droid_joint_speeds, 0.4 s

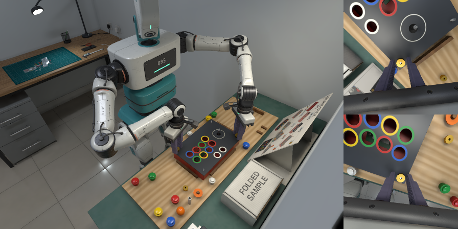R joints 68 39 -77 121 -105 97 67, 364 -134 885, 0 0 -100, 19 -98 0, 32. L joints 96 25 -110 80 -81 74 -71, 530 136 887, 0 0 -100, -84 55 0, 31. Torso joints 377. Base. Camera 813 -588 1681, -54 51 -67, 72 70 -4

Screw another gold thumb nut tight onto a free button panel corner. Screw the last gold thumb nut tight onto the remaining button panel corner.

[0.03, 0.00, 0.03, 0.02, 0.05, 0.04, 0.02, 0.76, 0.04, 0.01, 0.02, 0.01, 0.02, 0.04, -0.01, 0.76, 0.000, 0.000, 0.000, 0.000]
